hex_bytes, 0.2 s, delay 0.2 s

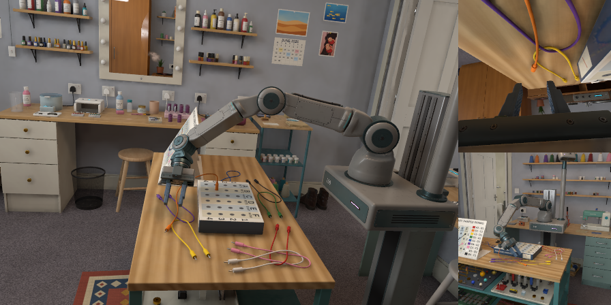R -136 522 1096, -4 65 -76, 100 0 -4, 38. Base. Camera 1393, 3 29 96, 100 -9 0

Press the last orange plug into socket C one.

7EA7FB85D82B87D825D86800800800
